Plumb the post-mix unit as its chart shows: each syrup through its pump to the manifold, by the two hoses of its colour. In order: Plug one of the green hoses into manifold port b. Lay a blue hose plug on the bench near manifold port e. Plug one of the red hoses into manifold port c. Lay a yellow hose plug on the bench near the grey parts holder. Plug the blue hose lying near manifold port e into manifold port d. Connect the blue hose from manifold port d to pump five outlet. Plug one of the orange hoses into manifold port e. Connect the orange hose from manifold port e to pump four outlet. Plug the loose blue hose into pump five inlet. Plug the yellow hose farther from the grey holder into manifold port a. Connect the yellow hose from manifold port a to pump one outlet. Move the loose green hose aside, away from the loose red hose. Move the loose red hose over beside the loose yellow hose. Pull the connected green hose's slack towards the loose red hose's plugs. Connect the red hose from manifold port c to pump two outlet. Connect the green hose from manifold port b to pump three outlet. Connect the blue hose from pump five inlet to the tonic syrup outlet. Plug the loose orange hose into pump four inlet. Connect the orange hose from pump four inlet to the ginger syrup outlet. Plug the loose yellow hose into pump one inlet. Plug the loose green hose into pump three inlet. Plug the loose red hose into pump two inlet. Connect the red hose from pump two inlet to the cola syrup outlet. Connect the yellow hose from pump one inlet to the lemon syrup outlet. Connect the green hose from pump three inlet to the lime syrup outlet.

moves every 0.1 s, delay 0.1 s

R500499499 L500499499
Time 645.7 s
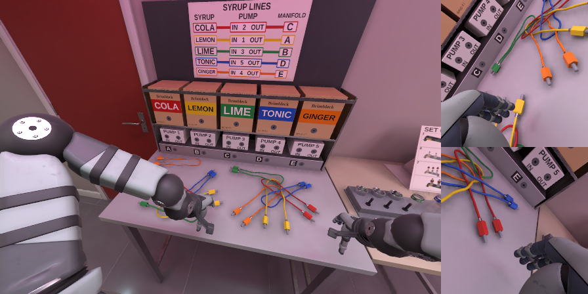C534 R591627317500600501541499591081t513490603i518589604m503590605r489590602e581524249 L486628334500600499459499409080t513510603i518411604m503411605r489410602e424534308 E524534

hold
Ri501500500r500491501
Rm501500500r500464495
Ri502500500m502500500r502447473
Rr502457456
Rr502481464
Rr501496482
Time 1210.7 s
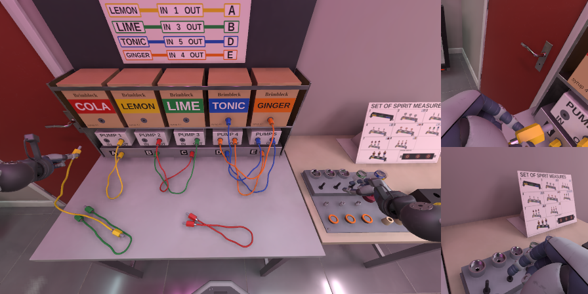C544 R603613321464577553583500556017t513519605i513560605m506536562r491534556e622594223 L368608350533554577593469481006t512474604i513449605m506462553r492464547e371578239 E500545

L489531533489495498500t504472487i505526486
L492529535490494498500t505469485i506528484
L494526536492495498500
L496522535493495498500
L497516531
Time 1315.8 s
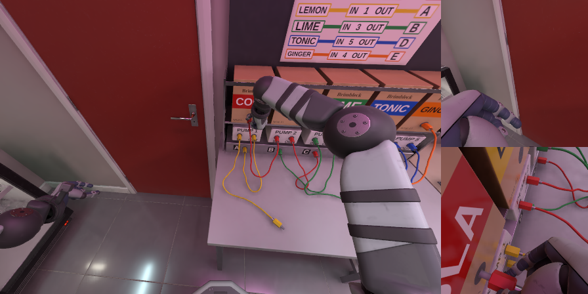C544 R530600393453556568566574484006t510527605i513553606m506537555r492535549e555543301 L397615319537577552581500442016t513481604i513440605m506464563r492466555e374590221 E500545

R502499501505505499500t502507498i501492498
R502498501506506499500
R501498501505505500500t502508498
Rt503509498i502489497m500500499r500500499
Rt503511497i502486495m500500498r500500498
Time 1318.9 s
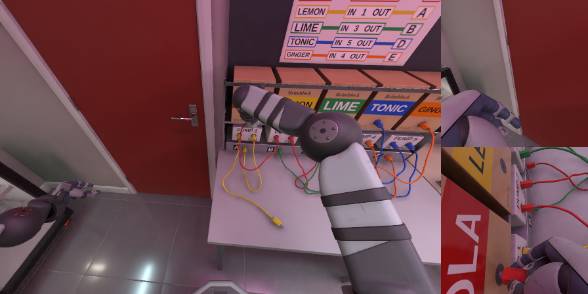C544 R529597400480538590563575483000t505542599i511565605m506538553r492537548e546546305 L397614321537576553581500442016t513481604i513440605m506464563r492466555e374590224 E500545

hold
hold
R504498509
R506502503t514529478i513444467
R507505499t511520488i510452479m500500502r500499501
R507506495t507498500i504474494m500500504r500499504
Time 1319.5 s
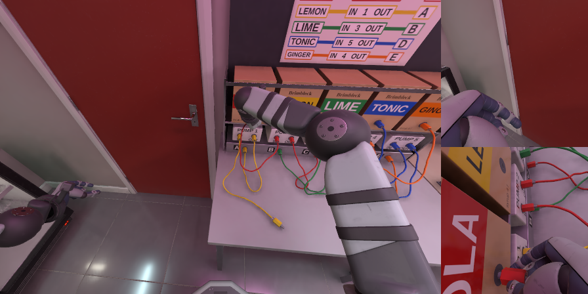C544 R530598398479536591563576484000t506540600i511564605m506538553r492537548e548545304 L397615320537577552581500442016t513481604i513440605m506464563r492466555e374590223 E500545

R506505496t506483504i501494500m500499507r500497506
R504502497501500500500t507484503i501501500m500499505r500498506
R501500495501498499500t506486502r500499506
R500500492501496500500t502493501i500503500m500500502r500500506
R500502490500494500500t500499500
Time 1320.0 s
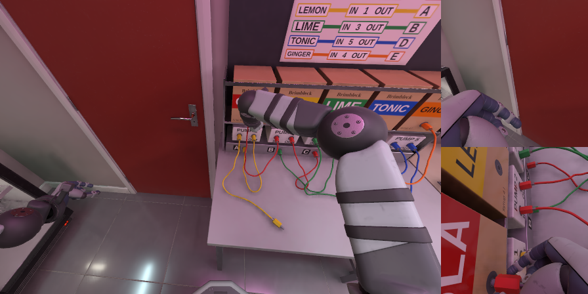C544 R530599395478535591564576487017t514519605i513559606m506536560r492533555e552543302 L397615320537577552581500442016t513481604i513440605m506464563r492466555e374590221 E500545

R501502488500493500500m500500502r500501503 L501499499
R501501489500494500500i500499500
R501501491500496500500i500499500
Rr500500499
R501499498500499500500
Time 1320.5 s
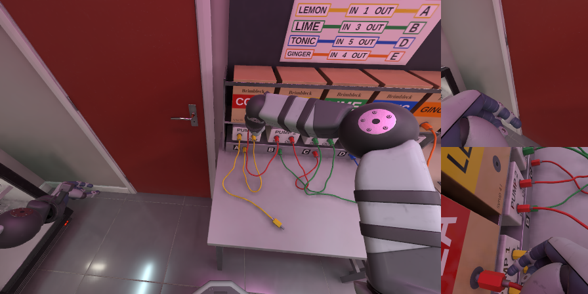C544 R530601391469535589565576492016t513519605i513559605m506536562r492534558e560540300 L397615320537577552581500442016t513481604i513440605m506464563r492466555e374590221 E500545

Rr500500498
hold
hold
Rr500500499
hold
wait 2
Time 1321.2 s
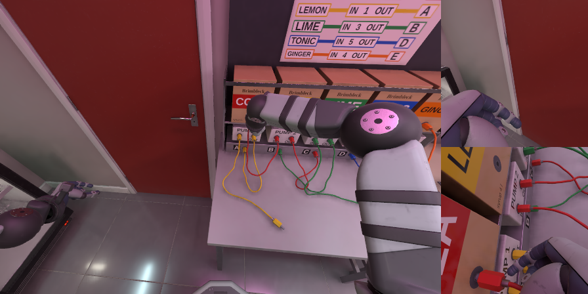C544 R530600391469535588565576493016t513519605i513559605m506536562r492534556e560540300 L397615320537577552581500442016t513481604i513440605m506464563r492466555e374590221 E500545

R501500498501500501500
R501501498t500503500i500498500
Rt500506500i500495500
Rt499506500i500495500
Rt499505500i500494500
Rt499505500i500494500
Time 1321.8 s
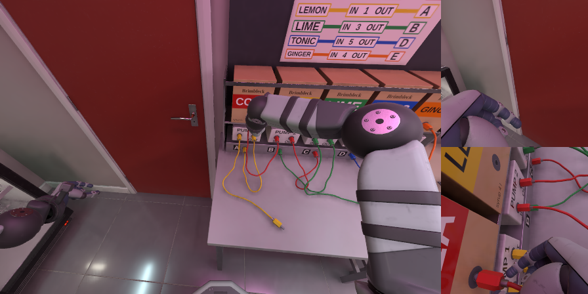C544 R530601390469534589565576493010t513524605i513555606m506536562r492534556e561540300 L397615320537577552581500442016t513481604i513440605m506464563r492466555e374590221 E500545

R501499498t500505500i500494500
Rt500506500i501494500
Rt500506500i501493500
Rt500506499i500499499
Rt501503499i501495499
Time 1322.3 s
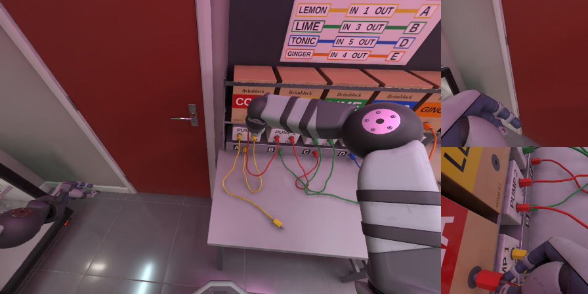C544 R530601390469534589565576493000t512531605i513549607m506536562r492534556e561540300 L397615320537577552581500442016t513481604i513440605m506464563r492466555e374590221 E500545

Rt503522491i505475490m500500499r500500499
Rt506537478i509460475m500500497r500500497
R501499500t509546464i513454459
R500498502i512455460m500500497
R499497505m500500497r500500498
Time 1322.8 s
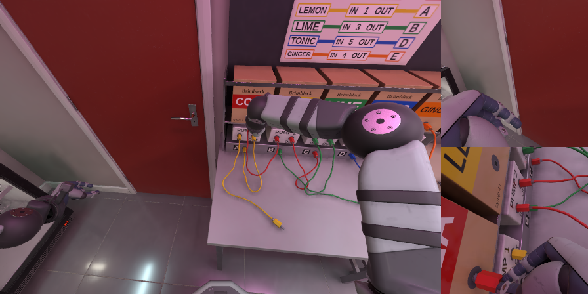C544 R530601390469534589565576493000t513533605i514546606m506536559r492534553e561540300 L397615320537577552581500442016t513481604i513440605m506464563r492466555e374590221 E500545

R499497508r500500498
R499497510501499500500t508541466m500500497r500500498
R499497512t508539468i513449458r500500498
R499497515m500500498r500500498
R499496517t509537469m500500498r500500498
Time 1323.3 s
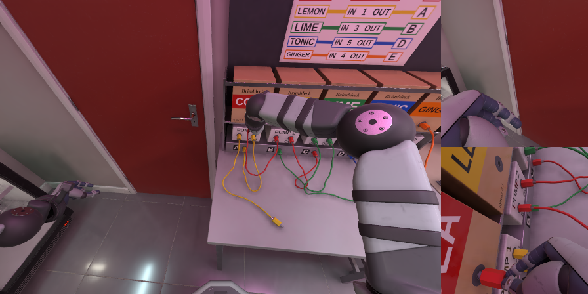C544 R530600393468535588565576493000t512540602i512554607m506537555r492534550e559541302 L397614321537576553581500442016t513481604i513440605m506464563r492466555e374590223 E500545

R499496518m500501498r500501498
R500497519i514445458
R501499517t507531472r500501499
Rt506528475r500501499
hold
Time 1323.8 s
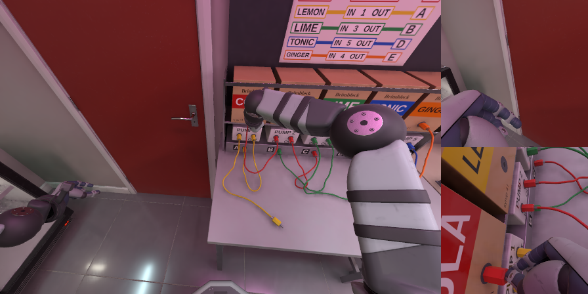C544 R529598395469536588565576492000t515548599i512558607m506538553r492535548e557542303 L397614321537576553581500442016t513481604i513440605m506464563r492466555e374590224 E500545

hold
R502502510t505524480i513446464
R503505504t501506495i507463484m500498503r500499503
R503507500t498481504i502490496m499499507r500500505
R502506498t498472505i501503498m499499508r500498507
R501504498t497472504i500508498r500498506
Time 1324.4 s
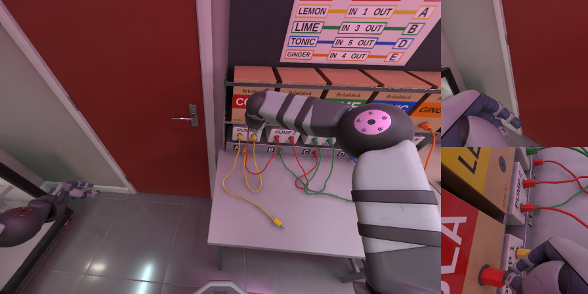C544 R530599393469535588565576493000t515542600i513553606m506536556r492535550e559541301 L397615320537577552581500442016t513481604i513440605m506464563r492466555e374590223 E500545

R499501497t497479502i499511500m500500502
R500494490499499500500t499494500i499505500m500500501r500500502
R500488482498497500500t501501500i500500501
R500485474497495500500t501503500
R501485469496495501500
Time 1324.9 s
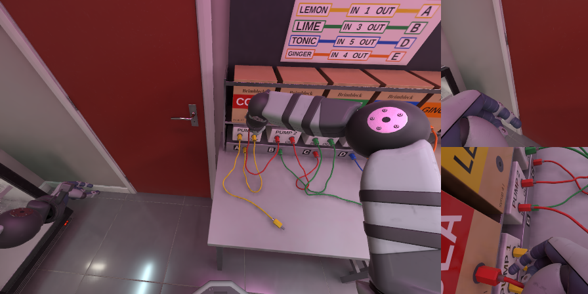C544 R530598389466536587565576494019t512517604i513561605m505536562r492534556e562538298 L397615319537577552581500442016t513481604i513440605m506464563r492466555e374590221 E500545

R499488461496496501500e518486486
R497492453497498500500r500500499e517486485
R496495448498499500500e515486485
R497498445498499499500e513487485
R506502445498497497500
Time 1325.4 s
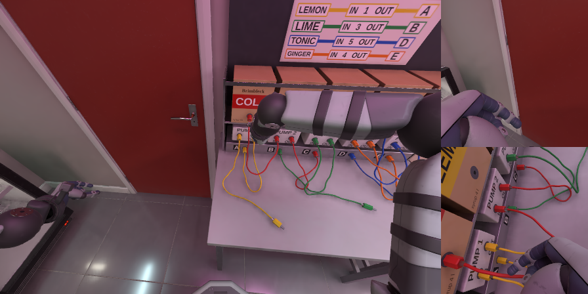C544 R527593367461540583565576494017t513518604i513560606m505536562r492534555e572530290 L397615320537577552581500442016t513481604i513440605m506464563r492466555e374590221 E500545

R516504448498494494500
R529507456497490490500
R538509466497488488500
R543511475497487487500
R544511481498486486500
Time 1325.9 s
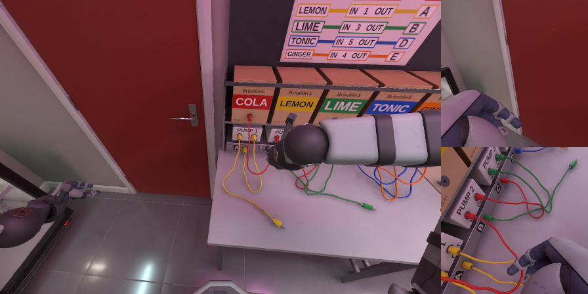C544 R535595343457548577573568499017t513518604i513560606m505536562r492534555e585526279 L397615320537577552581500442016t513481604i513440605m506464563r492466555e374590222 E500545

R544511484499486485500
R544511485499487485500e534514475
R545511485500487485500e535518471
R544510485501487486500e538528468
R545511485501487486500e540540465
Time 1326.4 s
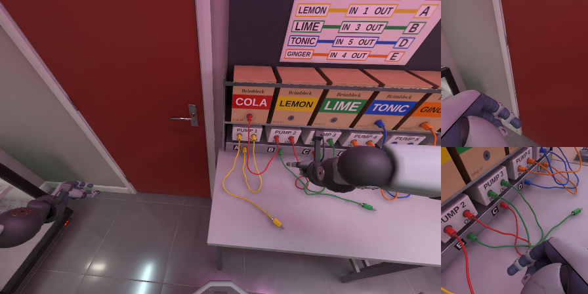C544 R561603333454563563588544520017t513518604i513560606m505536562r492534555e605534265 L396615320537577552581500442016t513481604i513440605m506464563r492466555e374590221 E500545

R544511485502487485500e539554464
R542511486502488486500e535566462
R539510487503489487500e526577461
R536510488504489487500e514583462
R535511487504489488500e502577456
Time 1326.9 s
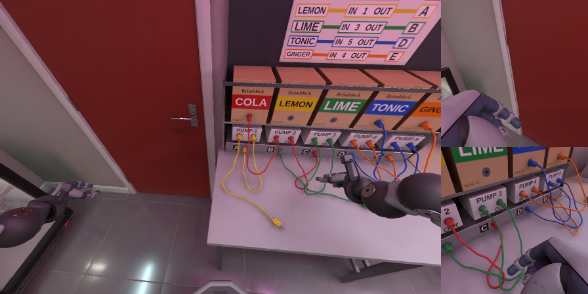C544 R584609325458572555589520542017t513518604i513560606m505536562r492534555e624566244 L396615320537577552581500442016t513481604i513440605m506464563r492466555e373590222 E500545

R535510486503490489500e493559454
R530507488503493490500e491541460
R520505492503495493500e490525474
R509503496
hold
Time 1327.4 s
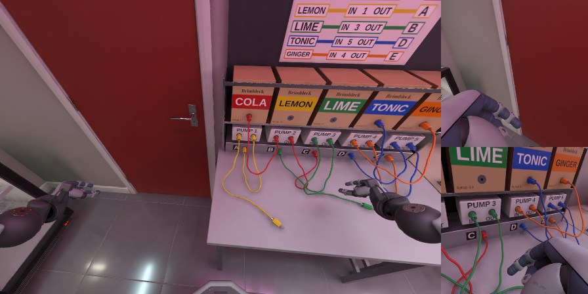C544 R599613320463576553583502555017t513518604i513560606m505536562r492534555e621595224 L396614320537577552581500442016t513481604i513440605m506464563r492466555e373590222 E500545

hold
hold
R500499499
R499499499
R498499499
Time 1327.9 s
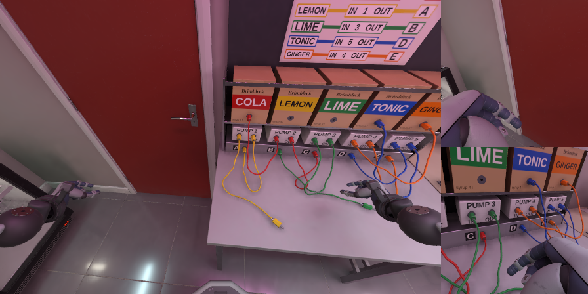C544 R601614319463576553583500556017t513518604i513560606m505536562r492534555e621596223 L396615320537577552581500442016t513481604i513440605m506464563r492466555e373590222 E500545

hold
hold
R500499499
B500498500
B500493499
B501486498
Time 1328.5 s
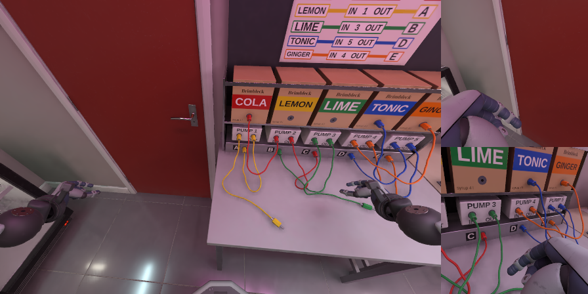C544 R600613319463576553583500556017t513518604i513560606m505536562r492534555e621595223 L397615320537577552581500442016t513481604i513440605m506464563r492466555e374590222 E500545

B501478497
R504501500500500500500 B500471495
B500465494
B501459494
B501454493
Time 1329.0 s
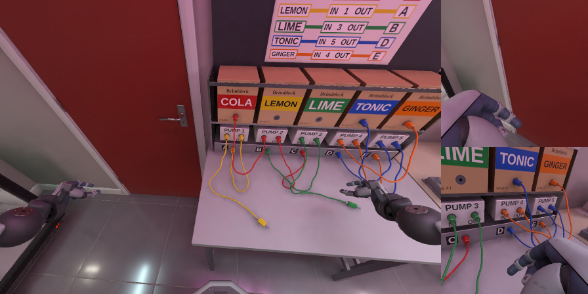C544 R601613320464576553583500556017t513518604i513560606m505536562r492534555e620595224 L397615320537577552581500442016t513481604i513440605m506464563r492466555e372590222 E500545

B501449492
B501445492
B501441491
B501438490
B501436490
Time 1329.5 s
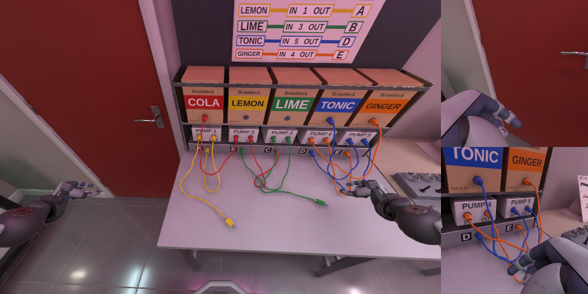C544 R600613320464576553583500556017t513518604i513560606m505536562r492534555e618595224 L396615320537577552581500442016t513481604i513440605m506464563r492466555e370590221 E500545

B501433490
B500432490
B500432489
R501500498 B501433489
B501434490
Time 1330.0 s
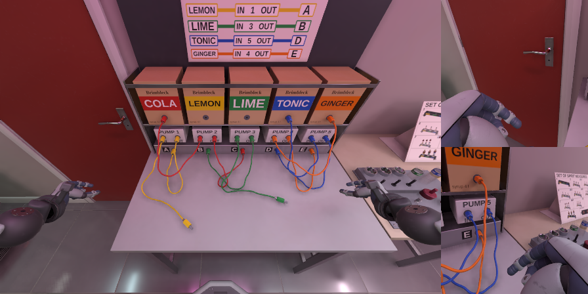C544 R600614320463576553583500556017t513518604i513560606m505536562r492534555e617595224 L396615320537577552581500442016t513481604i513440605m506464563r492466555e369590221 E500545

B501436490
B501438490
B501441491
B501445492
B501450492
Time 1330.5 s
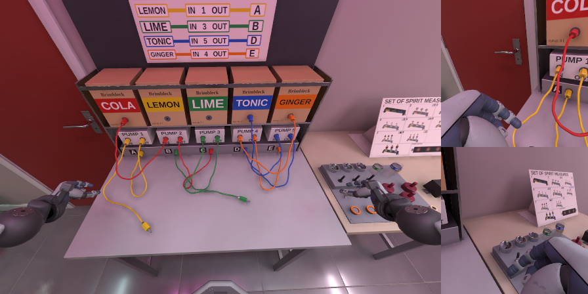C544 R600614320463576553583500556017t513518604i513560606m505536562r492534555e618595224 L396615320537577552581500442016t513481604i513440605m506464563r492466555e370590221 E500545

B501454493
B501460494
B500466495
B500473496
B500479497
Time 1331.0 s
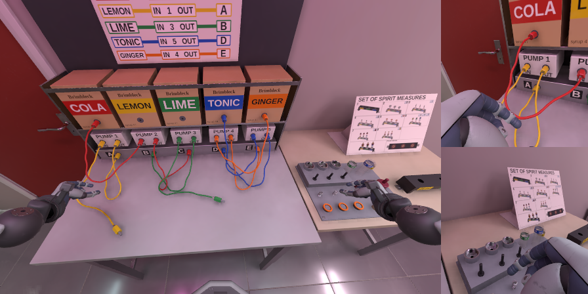C544 R600614319463576553583500556017t513518604i513560606m505536562r492534555e619595224 L396615320537577552581500442016t513481604i513440605m506464563r492466555e371590222 E500545

B501486498
B500493499
hold
hold
hold
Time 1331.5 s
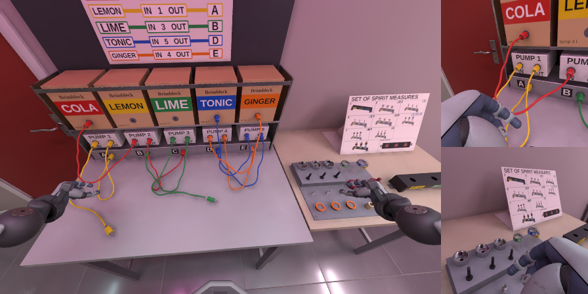C544 R600614320463576553583500556017t513518604i513560606m505536562r492534555e621595224 L396615320537577552581500442016t513481604i513440605m506464563r492466555e373590222 E500545

hold
hold
hold
hold
hold
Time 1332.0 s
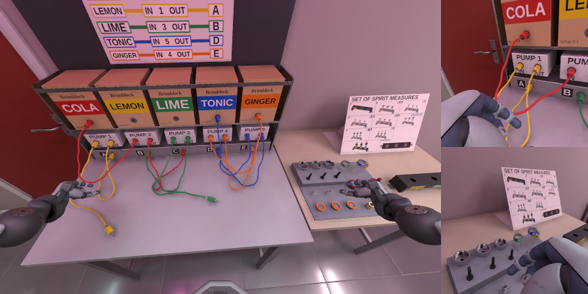C544 R600614320463576553583500556017t513518604i513560606m505536562r492534555e621595224 L396615320537577552581500442016t513481604i513440605m506464563r492466555e373590222 E500545

L497504497500506499500
L494508495499512498500
L492511494499516497500
L491512494500519497500
L491513494499521497500
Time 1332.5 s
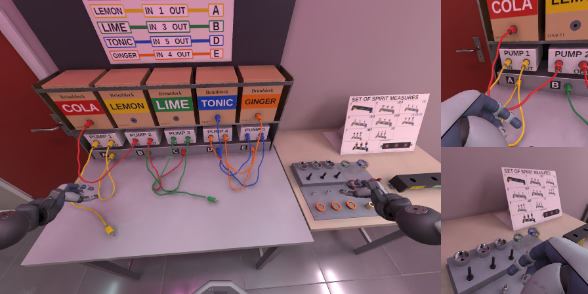C544 R600614320463576553583500556017t513518604i513560606m505536562r492534555e621595224 L394619318549576543569497428016t513481604i513440605m506464563r492466555e376595217 E500545

L491513494499521497500
L492513495498521497500
L493513495498521498500
L493513495498521498500
L493513496497521498500
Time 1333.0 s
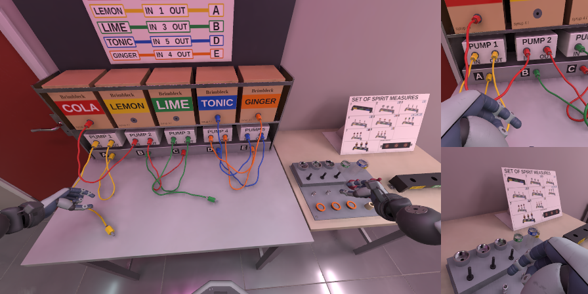C544 R600614320463576553583500556017t513518604i513560606m505536562r492534555e621595224 L391626315565574518535491407016t513481604i513440605m506464563r492466555e376595216 E500545

L494513496497521498500
L494512496497521498500
L494512496497521499500
L495513496497521499500
L495514495497521499500
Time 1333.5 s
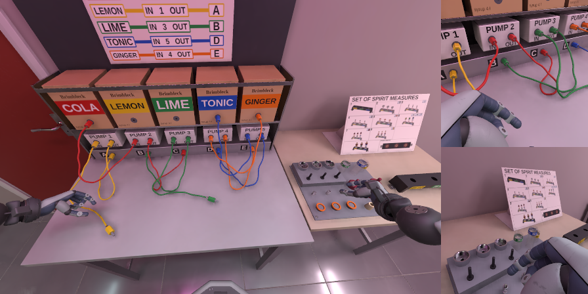C544 R600614320464576553583500556017t513518604i513560606m505536562r492534555e621595224 L387633312569571487496485401016t513481604i513440605m506464563r492466555e371584230 E500545

L495514495497521500500
L496515496496521500500
L496516496496521500500
L496519497497521501500
L497522497497520501500
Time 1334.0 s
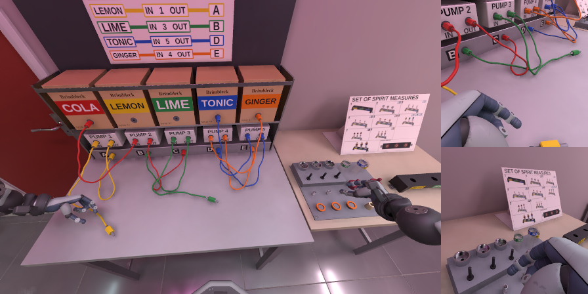C544 R600614319464576553583500556017t513518604i513560606m505536562r492534555e621595223 L384642309558569457459479411016t513481604i513440605m506464563r492466555e373574256 E500545

L499519497497516501500
L500514497498512500500
L500507497
L500502498
hold
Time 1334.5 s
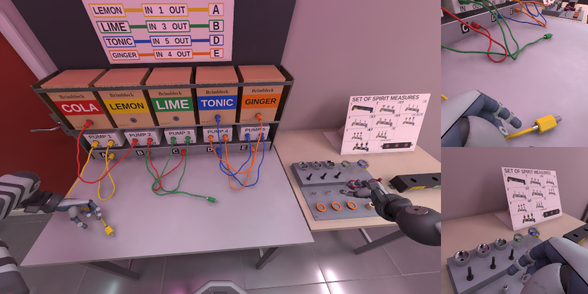C544 R600614319463576553583500556017t513518604i513560606m505536562r492534555e621595223 L383649308547567443441476423016t513481604i513440605m506464563r492466555e381575274 E500545

hold
L505500498504500498500
L511501496508500494500
L514501493511500491500
L516501492513500490500
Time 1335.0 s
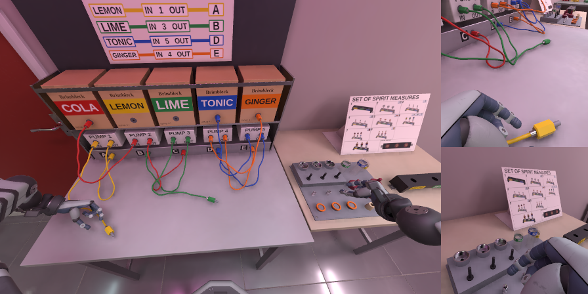C544 R600614319463576553583500556017t513518604i513560606m505536562r492534555e621595223 L386650307551568448439486422016t513481604i513440605m506464563r492466555e379575270 E500545

L517503493514500490500
L516505494514500490500
L511508496510500493500
L506511497505500496500
L503513499
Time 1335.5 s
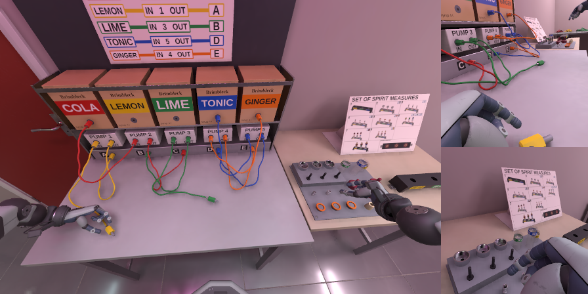C544 R600613319464576553583500556017t513518604i513560606m505536562r492534555e621595223 L393653305562569462439512422016t513481604i513440605m506464563r492466555e374580257 E500545

L501512499
L500510499
L500507499
hold
hold
